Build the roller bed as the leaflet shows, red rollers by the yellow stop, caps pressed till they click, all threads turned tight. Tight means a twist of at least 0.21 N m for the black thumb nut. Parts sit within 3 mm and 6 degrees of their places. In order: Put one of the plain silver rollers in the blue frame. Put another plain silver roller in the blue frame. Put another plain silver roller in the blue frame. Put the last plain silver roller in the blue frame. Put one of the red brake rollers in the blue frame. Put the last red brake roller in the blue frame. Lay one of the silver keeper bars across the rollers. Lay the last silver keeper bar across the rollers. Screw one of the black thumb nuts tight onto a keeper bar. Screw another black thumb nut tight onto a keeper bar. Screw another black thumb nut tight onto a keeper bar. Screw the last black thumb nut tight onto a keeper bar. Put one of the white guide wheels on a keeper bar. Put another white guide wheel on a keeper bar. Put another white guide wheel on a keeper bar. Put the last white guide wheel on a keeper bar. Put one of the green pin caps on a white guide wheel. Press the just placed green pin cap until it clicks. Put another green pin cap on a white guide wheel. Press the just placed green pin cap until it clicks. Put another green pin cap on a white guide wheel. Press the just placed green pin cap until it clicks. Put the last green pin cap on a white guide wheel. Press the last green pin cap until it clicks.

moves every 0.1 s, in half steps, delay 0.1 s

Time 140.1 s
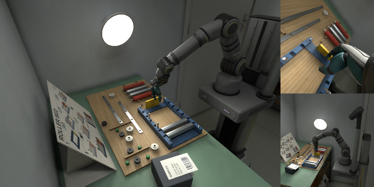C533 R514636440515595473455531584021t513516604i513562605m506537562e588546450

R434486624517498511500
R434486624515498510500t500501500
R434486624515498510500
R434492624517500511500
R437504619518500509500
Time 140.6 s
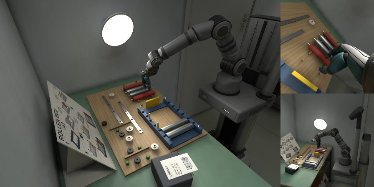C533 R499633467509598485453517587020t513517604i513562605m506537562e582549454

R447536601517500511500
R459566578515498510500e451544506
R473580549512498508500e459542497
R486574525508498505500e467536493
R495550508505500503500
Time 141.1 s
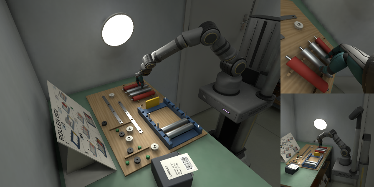C533 R490643485503600495452506587020t513517604i513562605m506537562e573556456

hold
hold
hold
hold
R500514500
R500528500t500502500i500497500
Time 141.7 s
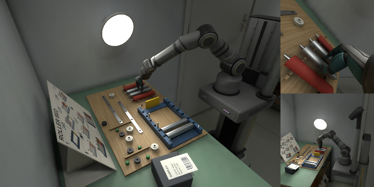C533 R490647485502600497452504588020t513517604i513562605m506537562e570559455

R500538500t500504500i500495500
R500538500i500495500
R500528500t500504500i500495500
Rt500499500i500499500
Rt500507499i501491498m500500499
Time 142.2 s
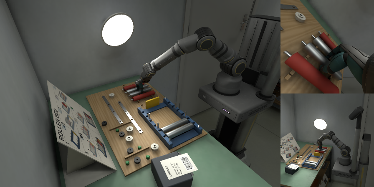C533 R490653485502600497452504588016t513519604i513559606m506537562e568562454

Rt501516496i502483495m500500497
Rt502522493i504478492
Rm500500497
R500486500i503478492m500500497
R499464497
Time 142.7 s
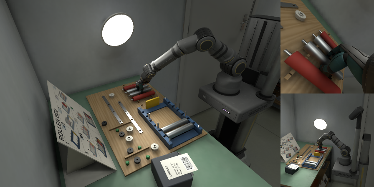C533 R490654485502600497452504588013t514521604i515557605m506537558e568562454

R506436487498500499500m500500497
R519412467495500497500
R532412440491500496500
R548430412487500494500i504479493m500500498
R556452391484500492500
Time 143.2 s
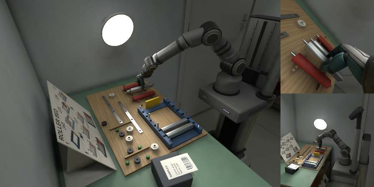C533 R493641479503600494452507587013t514521604i512557605m506537555e574556454

R564470379483500489500
R566480376482500488500m500501499
R567484374482500488500
R568484373482500488500
R568484373483500489500
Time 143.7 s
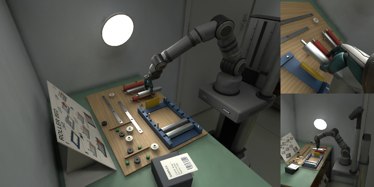C533 R504636458509598484453518586013t513521604i515557605m506537553e584548452

R568484373483500489500
R567486374483500489500
R566488376482500488500
R566496376482500488500
R561518387480500490500
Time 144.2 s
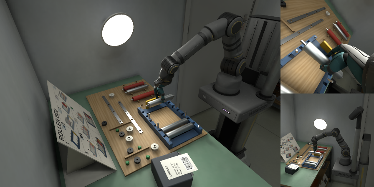C533 R519633430516594471455533583013t513521604i515557605m506538553e591545449

R549552406480500490500
R535574435485500490500
R518578464488500492500t503520494
R510560485
R502536497
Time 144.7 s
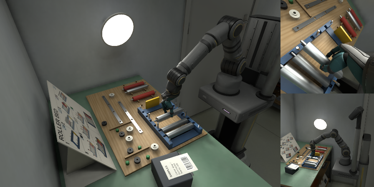C533 R527642414521590462457544579013t513521604i515557605m506538553e590547445

hold
hold
hold
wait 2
Rt503521494
R501502503500502500500
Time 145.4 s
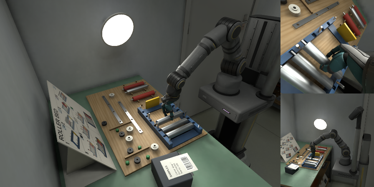C533 R528647414522589461457545578013t513521604i515557605m506538553e588549444

R501508503501504498500
R501512503501506498500
R499514502
R499514502
R499514502
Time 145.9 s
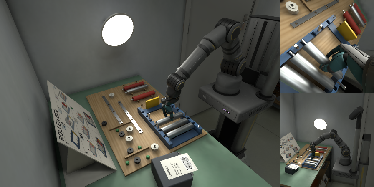C533 R528649414522589461459545579013t514522604i515557606m506538553e587550443

R500514500t503520493
R500514500
R500512500
hold
R499504502
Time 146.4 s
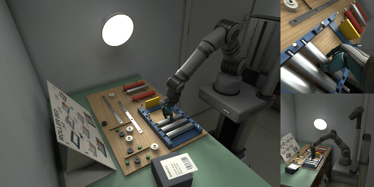C533 R528652414521589460460545580013t514521604i515557606m506538553e586551442

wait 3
Rt503515496i501484495
Rt501504499i500495499
Rt500499500i500501500
Rt500499500i500502500
Rt500499500i500502500
R499498502t500498500i500502500
R495482508t500498500i500502500
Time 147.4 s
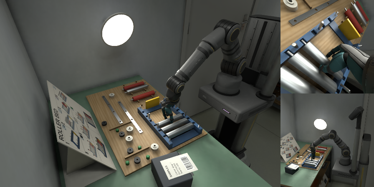C533 R528652414521589460460545580017t514519604i514559606m506538553e586551442

R492460516t500497500
R490432520t500498500m500500501
R486414525t499499500i499501500m500499505
R473420549505498503500t499500500m500500505
R456438579511498505500i499501500m500500505
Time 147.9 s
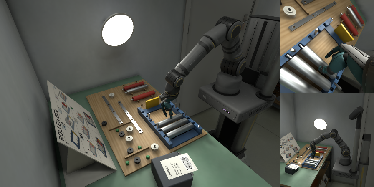C533 R527645416521589460460545580021t514516604i514561606m506538554e589548445

R442464608516498508500m499500505
R435482620516500508500i499500500e483500527
R434494624516498508500
R433498626516498508500m500500501
R432500627518498509500
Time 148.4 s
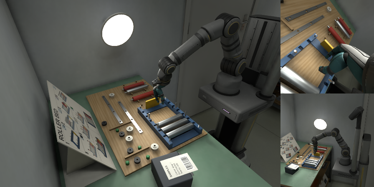C533 R517636433518593467457537582021t513516604i513562606m505537561e588546451

R433500626517500511500
R433500626517500511500
R433498626517500511500
R433498626517498511500
R433500626515498510500
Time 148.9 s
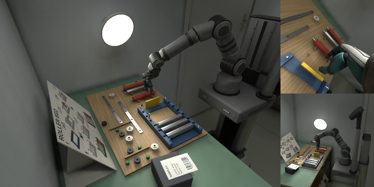C533 R502636461512597479454524586021t513516604i513562606m505537562e582549454

R433502626517498511500
R434506624518500509500
R439526613517500511500
R448546599517500511500
R463562569513498509500
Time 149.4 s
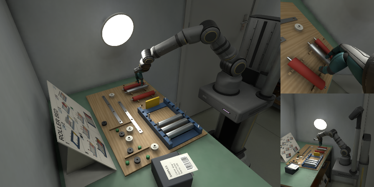C533 R489637486506599490453511587021t513516604i513562606m505537562e572556459

R479562539
R490544515
R498524503
R500510500502500501500
hold
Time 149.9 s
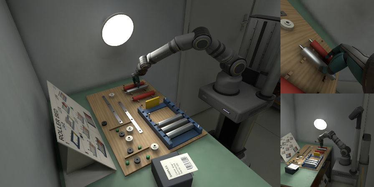C533 R484647495502600496452504587021t513516604i513562606m505537562e566563460

hold
hold
R500514500
R500528500t500502500i500496500
R500538500t500505500i500494500
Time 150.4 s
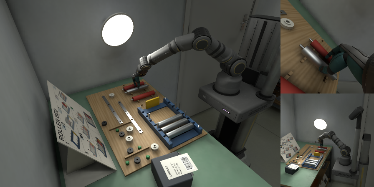C533 R484648495502600497452504587021t513516604i513562606m505537562e566563459

R500540500i500494499
R500528500t499504500i500494499
Rt499499500i500498500
Rt500508498i501491498
Rt502516496i503483495m500500497
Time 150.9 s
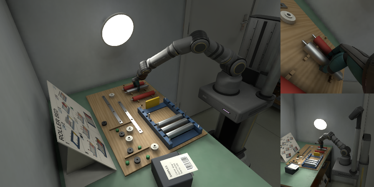C533 R484654495502600497452504587016t513519604i512558606m505537562e564566458

Rt502522494i503478492
Ri503478492
R501486498t502521494m500500497
R502464497
R510442480497500501500m500500497
R524428456492500497500
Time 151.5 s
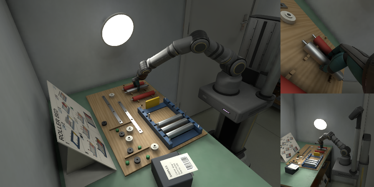C533 R484653495502600497452504587014t513521604i512556605m505537557e564566458

R539432425489500495500m500500498
R552446401487500491500
R562462385485500490500m500500498
R565472378483500489500
R566476376483500489500e551460488
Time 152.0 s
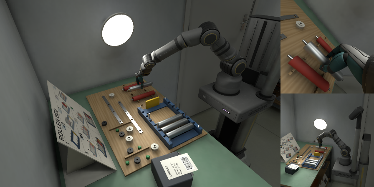C533 R490642483504600491452510587014t513520604i512556605m505537555e574555455

R566478376483500489500m500501499
R566476376483500489500
R566476376482500488500
R567476374482500488500
R566478376482500488500
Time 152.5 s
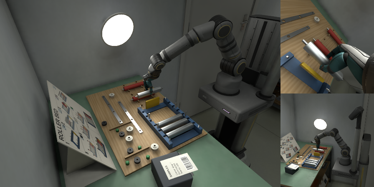C533 R505637456511597479453524585014t513520604i512556605m505538553e584548453

R566482376483502489500
R566488376482502488500
R559512386482500488500
R549546406482500488500
R534570436485500490500
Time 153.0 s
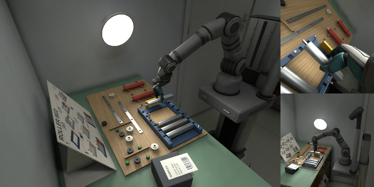C533 R517634434517593469455536582014t513520604i512556605m505538553e590545450

R520576465
R509560487493500496500
R502536497
hold
hold
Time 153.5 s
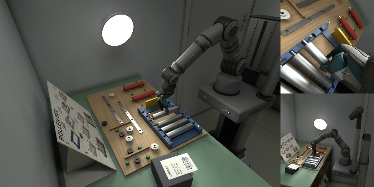C533 R523646423522589461458545579014t513520604i512556605m505538553e586549447

hold
hold
R499500502499500502500
R499504502499498502500
R499510502498496503500
R499514502
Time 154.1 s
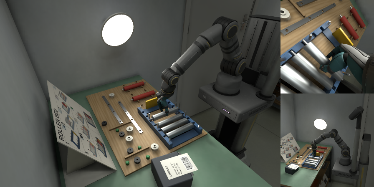C533 R523647423522589460457545578014t513520604i512556605m505538553e586549447

R499514502
R499514502
R499514502
R500514500
R500512500
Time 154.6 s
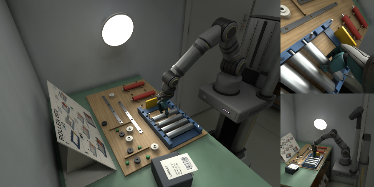C533 R523650423522589460456545577014t513520604i512556605m505538553e585550446

R500508500
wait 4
Rt501519494i503481494
R499500502t501509498i502491498
Rt500499500i500501500
Rt500499500
Rt500499500i500502500
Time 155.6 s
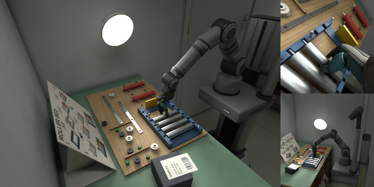C533 R523652423522589460456545577016t513519604i513557605m505538553e584550446

R499496502t500498500i500502500
R496480507t500497500i500503500
R492460516t500497500
R489432521i500502500m500499502
R485414526503500502500t500499500m500499505
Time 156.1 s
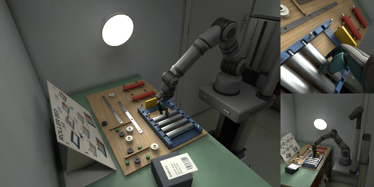C533 R522650424522589460456545577021t513516604i512561605m505538553e585549447

R472420551511500505500t500501500
R457438582518500509500m500500505
R442466608523502512500m500500505
R436482621525502514500
R435494627525502514500
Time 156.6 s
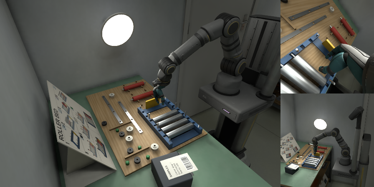C533 R517637433519592465454539580021t513516604i512562605m505537559e588546451

R435498627525502514500m500500501
R435500627526502515500
R434506624527500513500
R438524615527500513500
R448546599526500515500
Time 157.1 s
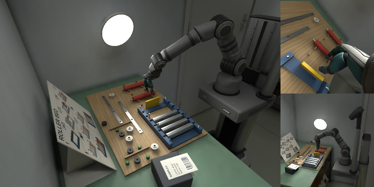C533 R503636461509598483452519586020t513516604i512562605m505536562e583549452

R463562569520502513500
R479564539515502510500
R492546516
hold
R499510502
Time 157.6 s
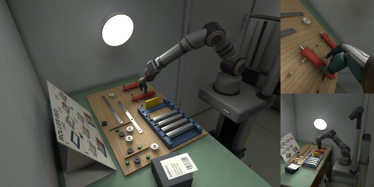C533 R495646475502600496452504588020t513516604i512562605m505536562e575556449

hold
hold
hold
R500514500
R502528501t500503500i500497500
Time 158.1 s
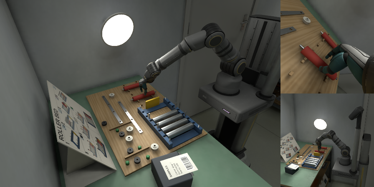C533 R495647475502600497452504588020t513516604i512562605m505536562e575556449

R502538501t500505500i500495500
R502538501i500495500
R500528500t499504500i500494500
Rt499500500i500499500
Rt501508498i502491498
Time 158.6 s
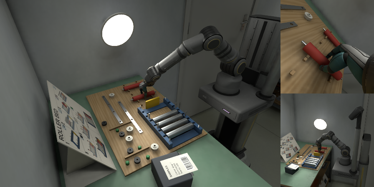C533 R495654475502600497452504588015t513520605i512559606m505536562e573559448

Rt502516496i503483495m500500498
Rt502522493i503477492m500500497
Ri503478492
R500486500m500500497e505490510
R501460498t503521493
R507432485497500498500i503478492m500500497
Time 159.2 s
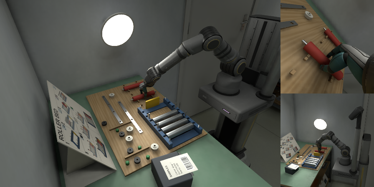C533 R495654475502600497452504588013t513522604i513557605m505536559e572560448

R517408466492500495500
R532406435484500492500
R548424407479500489500m500500498
R558446388475500486500
R566462376473500483500
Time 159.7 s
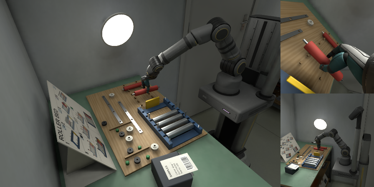C533 R501638464505599488453513587013t514521604i512557605m506537555e581551451

R566472371473500483500t501521493m500501498
R567478370470500483500
R562504378470500483500
R555540397470500483500
R538570427474500485500
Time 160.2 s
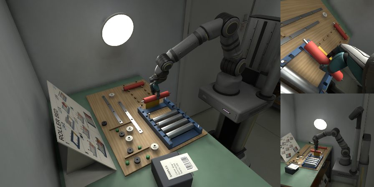C533 R514634439516594470455534583013t514522604i512557605m506537553e588546451

R522580459480500490500
R509564482488500492500
R503540495493500496500
hold
hold
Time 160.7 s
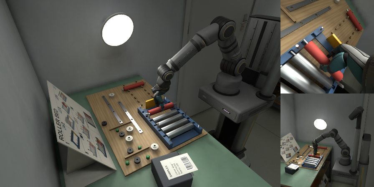C533 R518646431522589461458545579013t513522604i512557605m506538553e584549449

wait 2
R499500502500498500500
R500506500499494502500
R500510500499490502500
R502512501
R499514502
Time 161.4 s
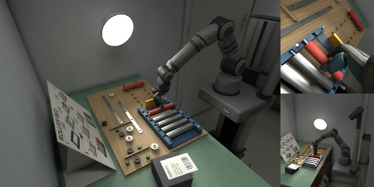C533 R518648431522589460456546577013t513522604i512557605m506538553e584549449

R501514503
R500514500
R500514500
R500514500
hold
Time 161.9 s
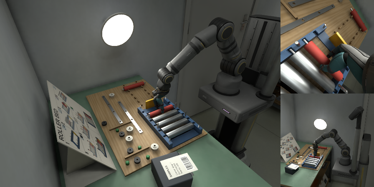C533 R518650431523589461454546576013t513522604i512557605m506538553e583550449

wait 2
Rt500516495i503483495
Rt500506499i501494499
Rt500499500i500501500
Rt500499500i500501500
Rt500499500i500502500
R499498502t500498500i500502500
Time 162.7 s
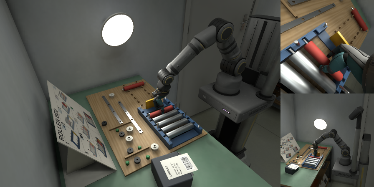C533 R518652431523589461454546576016t513519604i512559605m506538553e582551448

R495482508t500497500i500503500
R490460515t500496500
R488432518m500500501
R486412525502500501500t499499500m500499505
R473414549507500504500m500498506
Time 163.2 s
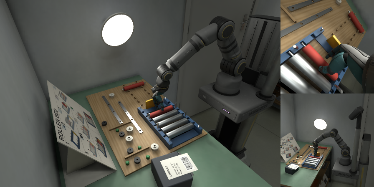C533 R517645433523589461454545576022t513516604i512562605m506537553e584549450

R459428578512502508500m500499506
R444452605516502508500t500501500m500500505
R436466618516502508500
R434478624516502508500
R433482626518502509500
